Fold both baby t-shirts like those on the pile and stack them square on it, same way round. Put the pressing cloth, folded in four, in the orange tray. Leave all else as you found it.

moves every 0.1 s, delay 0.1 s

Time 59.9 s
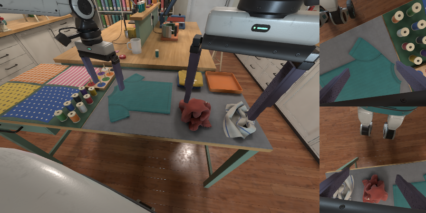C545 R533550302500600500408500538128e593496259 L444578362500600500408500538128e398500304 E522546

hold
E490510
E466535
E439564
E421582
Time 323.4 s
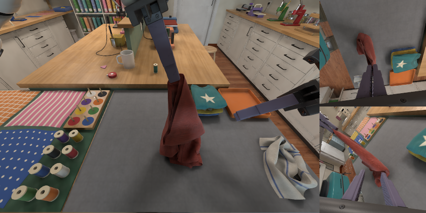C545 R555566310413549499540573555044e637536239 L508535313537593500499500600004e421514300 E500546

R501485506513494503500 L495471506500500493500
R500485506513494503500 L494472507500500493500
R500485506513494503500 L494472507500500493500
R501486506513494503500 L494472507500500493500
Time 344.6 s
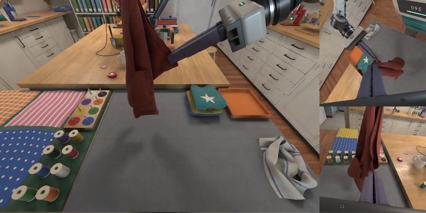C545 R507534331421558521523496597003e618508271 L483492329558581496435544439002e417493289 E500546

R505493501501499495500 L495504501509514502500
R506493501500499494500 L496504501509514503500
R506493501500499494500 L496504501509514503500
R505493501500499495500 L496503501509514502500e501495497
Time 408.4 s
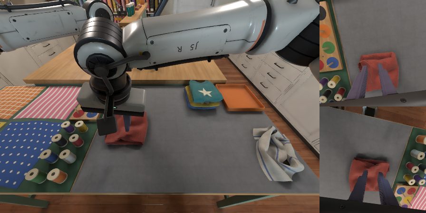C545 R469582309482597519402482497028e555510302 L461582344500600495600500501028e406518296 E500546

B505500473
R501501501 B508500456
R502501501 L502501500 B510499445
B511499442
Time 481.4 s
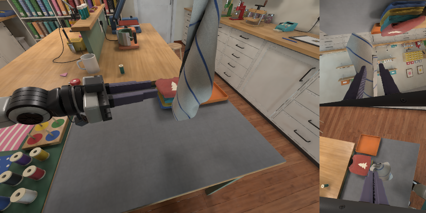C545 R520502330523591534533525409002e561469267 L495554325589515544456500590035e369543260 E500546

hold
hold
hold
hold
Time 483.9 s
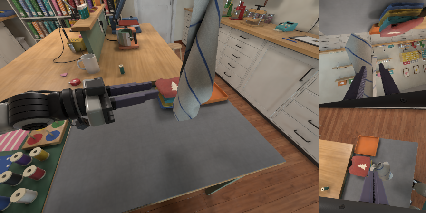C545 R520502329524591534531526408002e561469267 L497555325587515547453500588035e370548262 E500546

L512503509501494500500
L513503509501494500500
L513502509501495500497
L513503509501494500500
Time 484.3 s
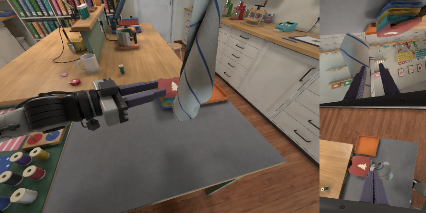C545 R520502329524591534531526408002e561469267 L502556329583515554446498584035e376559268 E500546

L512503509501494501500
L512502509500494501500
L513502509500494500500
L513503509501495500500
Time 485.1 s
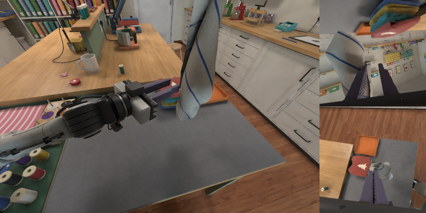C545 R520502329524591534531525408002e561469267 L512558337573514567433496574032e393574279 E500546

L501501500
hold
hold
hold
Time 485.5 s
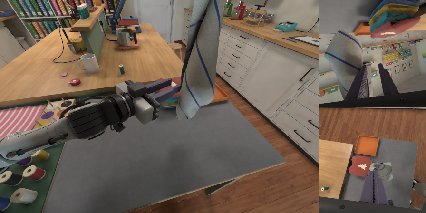C545 R520502329524591534531525408002e561469267 L513559337573514567433496574032e394574279 E500546

hold
hold
hold
hold
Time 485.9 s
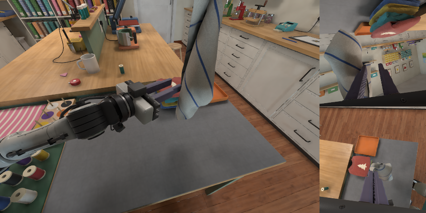C545 R520502329524591534531525408002e561469267 L513559337573514567433496574032e394574279 E500546

hold
hold
hold
hold
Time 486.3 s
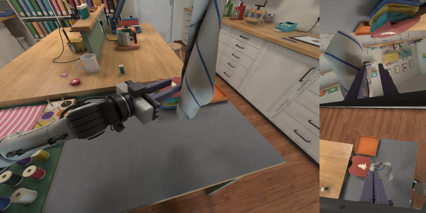C545 R520502329524591534531525408002e561469267 L513559337573514567433496574032e394574279 E500546

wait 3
L498499498
L498499497
L498500497
L499500497
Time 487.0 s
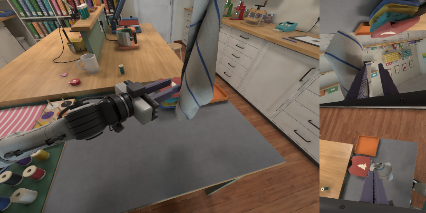C545 R520502329524591534531525408002e561469267 L512558336573514567433496574032e393574279 E500546

L500500497
L501500497
L502501496
L503501497
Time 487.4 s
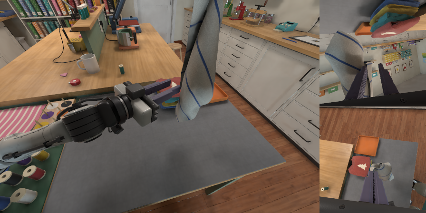C545 R520502329524591534531525408002e561469267 L512558335573514567433496574032e393575278 E500546

L503501498
hold
L500500499
hold
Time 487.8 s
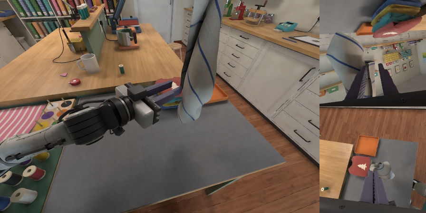C545 R520502329524591534531525408002e561469267 L513559334573514567433496574032e394575279 E500546

hold
hold
hold
hold
hold
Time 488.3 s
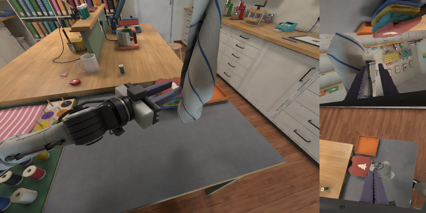C545 R520502329524591534531525408002e561469267 L513559334573514567433496574032e394575279 E500546

hold
hold
hold
hold
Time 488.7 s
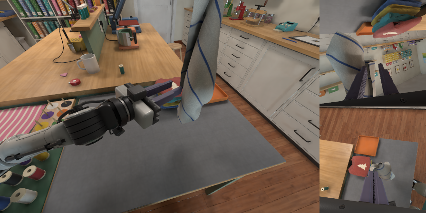C545 R520502329524591534531525408002e561469267 L513559334573514567433496574032e394575279 E500546

L501500502
L503501503
L504501504
L504502505
L505502505
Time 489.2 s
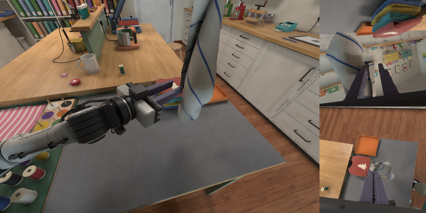C545 R520502329524591534531525408002e561469267 L514559335573514567433496574032e395576280 E500546

L505501505
L505501505
L504501505
L504501505
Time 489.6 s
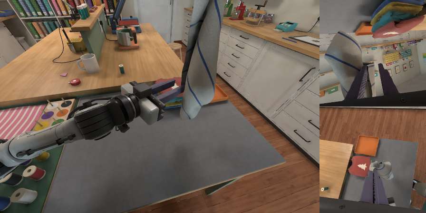C545 R520502329524591534531525408002e561469267 L516560337573514567433496574032e397576281 E500546

L505501505
L504501504
L503501503
L501501502
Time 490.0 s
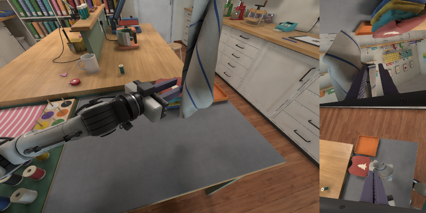C545 R520502329524591534531525408002e561469267 L518560339573514567433496574032e399577282 E500546

hold
L500500500
hold
hold
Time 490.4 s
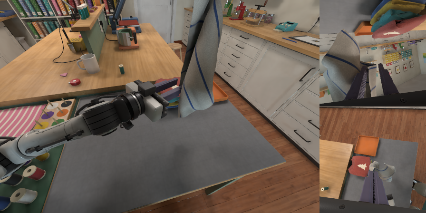C545 R520502329524591534531525408002e561469267 L518560340573514567433496574032e399577282 E500546

hold
hold
hold
hold
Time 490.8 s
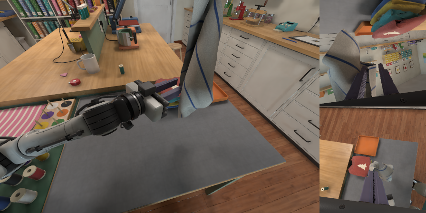C545 R520502329524591534531525408002e561469267 L518560340573514567433496574032e399577282 E500546

hold
hold
hold
hold
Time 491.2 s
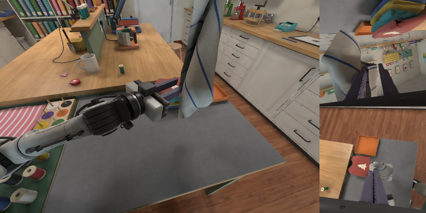C545 R520502329524591534531525408002e561469267 L518560340573514567433496574032e399577282 E500546

hold
hold
hold
hold
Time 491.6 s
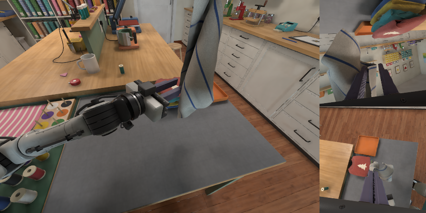C545 R520502329524591534531525408002e561469267 L518560340573514567433496574032e399577282 E500546

hold
L501500501
L503499503e502495504
L503498503e503494505
L503499503e503497504
L503499503e504499503
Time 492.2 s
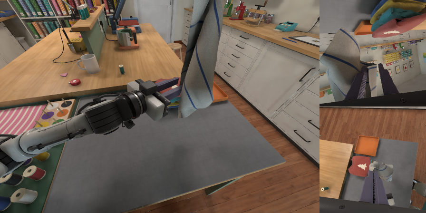C545 R520503329524591534531526408002e561469267 L519560341573514567433496574032e400575284 E500546

L503498503e504499503
L501499502e503500501
hold
hold
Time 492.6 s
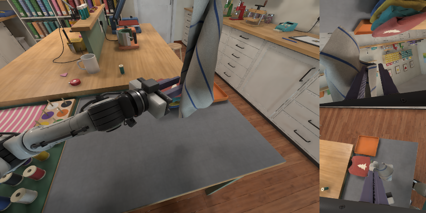C545 R520503329524591534531525408002e561469267 L520560342573514567433496574032e401575284 E500546

hold
L500500500500500500493
hold
hold
hold
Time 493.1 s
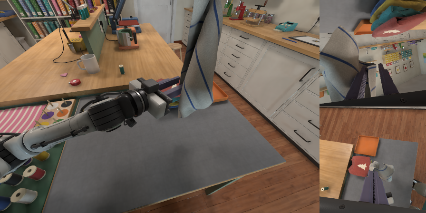C545 R520503329524591534531525408002e561469267 L520560342573514567433496574031e401575284 E500546

L500500500500500500494
L501500499
L501500499500500500493
hold
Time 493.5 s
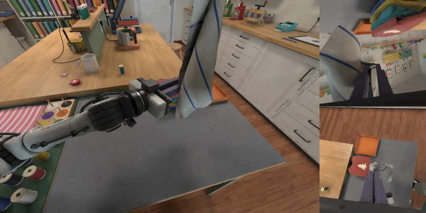C545 R520503329524591534531525408002e561469267 L521560342573514567433496574012e401576284 E500546

L500500500500500500496
L501500499
L501500499500500500495
hold
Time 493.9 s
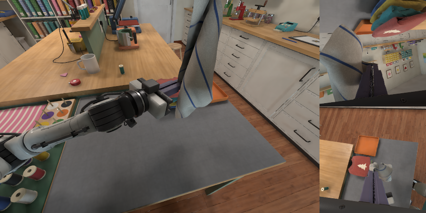C545 R520503329524591534531525408002e561469267 L521560341573514567433496574002e402576284 E500546

hold
hold
hold
hold
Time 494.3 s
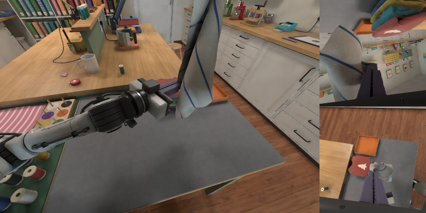C545 R520503329524591534531525408002e561469267 L521560341573514567433496574002e402576284 E500546

hold
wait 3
R501499500500500501500 L498499498499500501500
R503499499499500502500 L495498497499500503500
R504499499498500503500 L493497496498501504500
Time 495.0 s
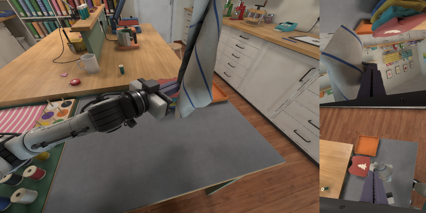C545 R521502329523591533531526408002e562469267 L520559341573515567433496574002e401574285 E500546

R505498499498500504500 L492498495498502504500
R506498498498500505500 L490496494498502505500
R507498498497499506500 L488495493497502506500
R507499498497499507500 L487494492496503507500
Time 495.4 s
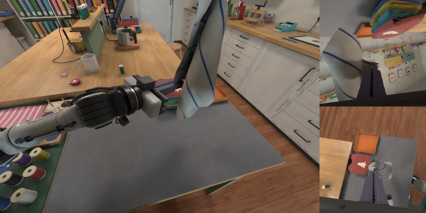C545 R523502329517594531530525408002e567470267 L516558338573522565435494576002e396566286 E500546

R507499498497499507500 L486493491496503507500
R508499497496499507500 L486493491497503507500
R508500497496499507500 L486493491497503507500
R507501498497500507500e515502498 L487492491496503507500
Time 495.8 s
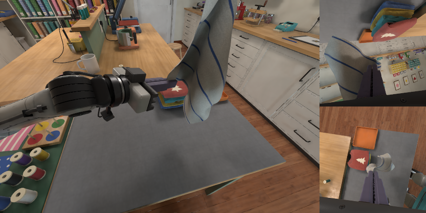C545 R526501328506596526529523407002e574471268 L510555334573533560439491579002e389556285 E500546

R507501498497500507500 L487492491496503508500
R507502498496499507500 L487492491496503508500
R507503499496499508500 L487492491496503507500
R506503498497499508500 L487492491496502507500
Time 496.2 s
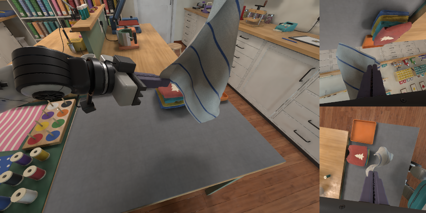C545 R530502327495598521527521406002e581473268 L504551330571545555444489582002e386546284 E500546

R506504497497499507500 L488492490496503507500
R506505498496499507500 L488492491497503508500
R505505499496499507500 L488492492497503508500
R505506498497500507500 L489492491496503507500
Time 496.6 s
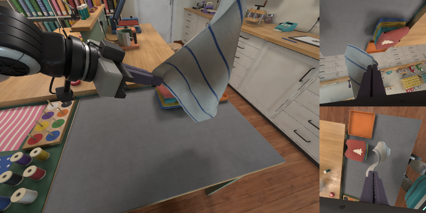C545 R532504326484597515526519406002e588477269 L499548326567555549448487585002e384539283 E500546

R505507497497500507500 L489492490496503507500
R505507498497499507500 L489492490496503507500
R504508498496499507500 L489493491496503508500
R504509498496499507500 L490493491496503508500
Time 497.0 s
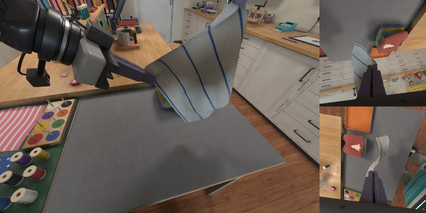C545 R534507325473596511526518405002e596481269 L494544322563565543454487588002e385533284 E500546

R504509498497499507500 L490492491497502507500
R504509498497499508500 L490492491497502507500
R503510498496499507500 L491492491496503507500
R503512498496499507500 L491492491496503508500
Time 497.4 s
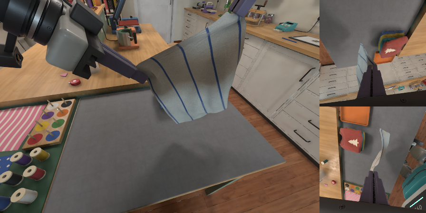C545 R536511324462593505525516404002e603486270 L489541318557574537458487590002e387528285 E500546

R502512498497500507500 L491493491496503508500
R502512497497500507500 L492493491496503507500
R502512498497499507500 L492493491497503507500
R502513499496499507500 L492492492497502507500
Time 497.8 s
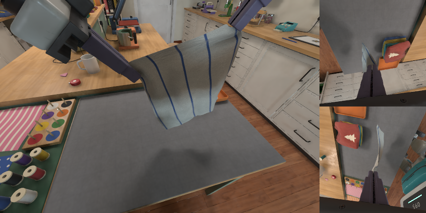C545 R536516323452588500524514404002e609492269 L485537314549582530464488592002e390522286 E500546

R502514498496499507500 L492492491496503508500e507485502
R502514498497499507500 L493493491496503508500e507484501
R502515498497499507500 L493493491497503507500e508487502
R501514498497500506500 L493492492497502507500
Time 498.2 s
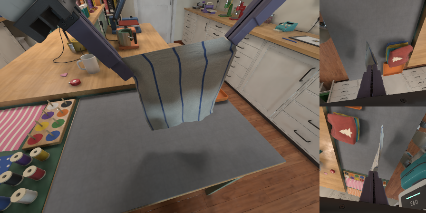C545 R536522322442582495525511404002e615499269 L483534310541588524469489594002e393516287 E500546

R501513499497500505500 L494493493497502506500
R502512499498500504500 L495494494497502505500
R502511499498500503500 L495495495498502505500
R503508500499500502500 L495496496498501504500
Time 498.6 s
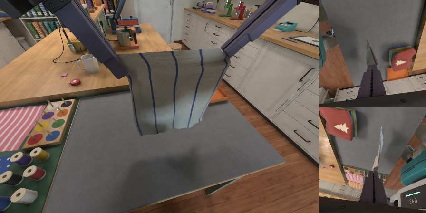C545 R536528321435576491525510404002e618504268 L481531307534592518473491596002e397512289 E500546

R503507501499500501500 L496497496e500492496
L496498498499500501500e498493495
hold
L497499500
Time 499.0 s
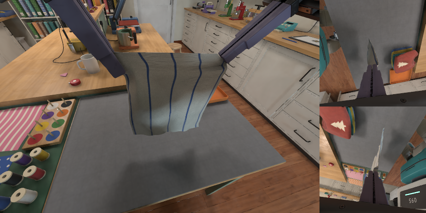C545 R535530320433573489525509404002e619506268 L480530306531594516475492596002e398509288 E500546

hold
hold
hold
hold
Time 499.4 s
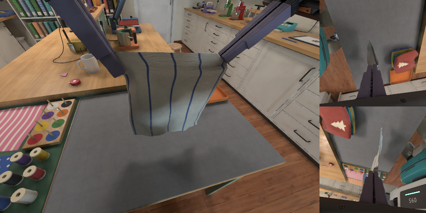C545 R535530320433573489525509404002e619506268 L481530306531594516475492596002e398509288 E500546

hold
hold
hold
R503502501 L499499500
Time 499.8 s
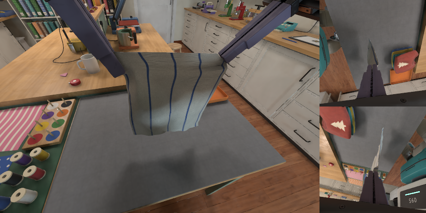C545 R535530320433573489525509404002e619506268 L481530306531594516475492596002e398509288 E500546

R502502501 L500499500
R501501501 L501499501
R500501501 L501500501
hold
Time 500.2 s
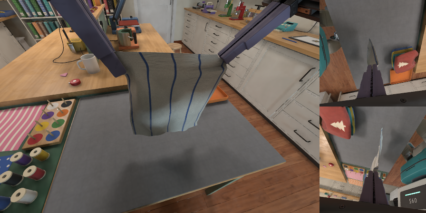C545 R535530320433574490525509403002e619505268 L481530306531594516475492596002e399509288 E500546

R501500501
hold
hold
hold
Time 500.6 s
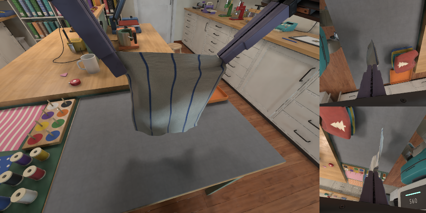C545 R534530320433574490525509403002e619505268 L481530306531594516475492596002e399509288 E500546

hold
hold
hold
hold
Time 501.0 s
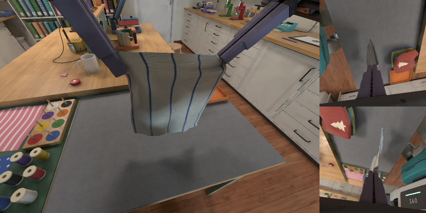C545 R534530320433574490525509403002e619505268 L481530306531594516475492596002e399509288 E500546

hold
hold
hold
hold
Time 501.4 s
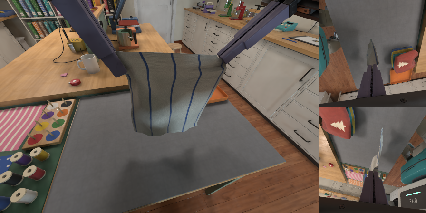C545 R534530320433574490525509403002e619505268 L481530306531594516475492596002e399509288 E500546

R502501497 L501501498
R503502493500499499500 L502503495501501499500
R503503490499499499500 L503504491500501499500
R503503489 L503505489
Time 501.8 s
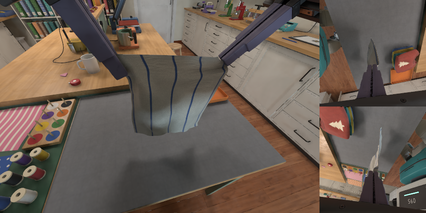C545 R535531318433574489525508404002e620506267 L482531304531594516475492597002e398509288 E500546

R504504488499500499500e506500490 L504507488499500499500
R505506487499500499500 L504509487498500499500
R504508487498500499500 L503511487
R503510489497500499500 L503512489498500499500
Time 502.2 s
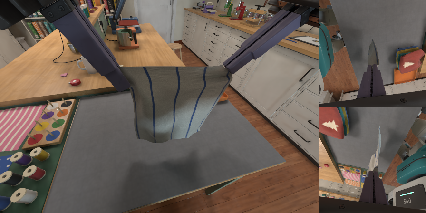C545 R537533312434574488525506403002e623507263 L484535298532594515475493597002e398510288 E500546

R503512491497500499500 L502512491497500499500
R502513493497500498500 L502513493497500499500
R502515495497500498500 L501515495497500500500
R501516497498500499500 L500516497497500500500
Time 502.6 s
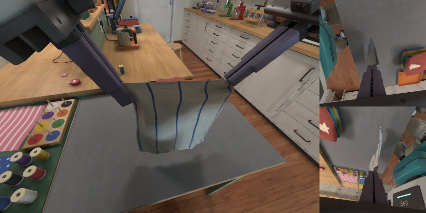C545 R537539309435575484525501403002e625510262 L485541295533594511475498597002e396514289 E500546

R501516500 L500516500
R500515504499500500500 L499515503499500499500
R498514508 L498513508
R497513512 L497513512
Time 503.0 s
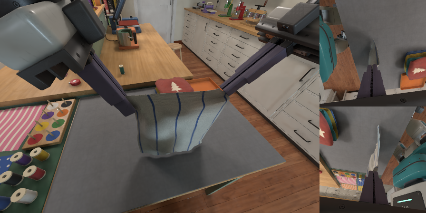C545 R537546310435574483525500403002e625512263 L484548297533594509475500597002e395518289 E500546

R497512513 L496512513
R497512513 L496512513
R497512513 L497511512
R498512513 L497511512
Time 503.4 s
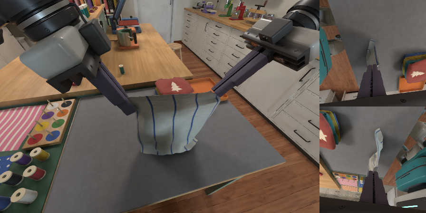C545 R536551316435574483525500403002e623513267 L483553302534594509475500597002e393523289 E500546

R497511512 L496511512e496506498
R497511512 L496511512e496506498
R497511512 L497511513e497507499
R497511513 L497511513e497506499
